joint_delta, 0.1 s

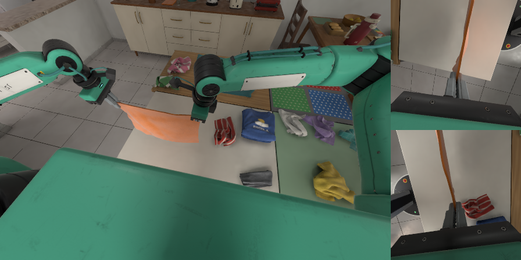R joints 97 14 -92 119 85 -81 15, 420 69 1104, 14 14 -98, 99 0 14, 3. L joints 116 90 -112 129 -86 82 128, 420 406 1102, 14 -14 -98, -99 0 -14, 3. Torso joints 725. Base. Head 12 58. Camera 122 17 1502, 52 11 -85, 21 -98 0

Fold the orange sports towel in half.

R497500497499496502501497 L496501498499496496497497 B500500500
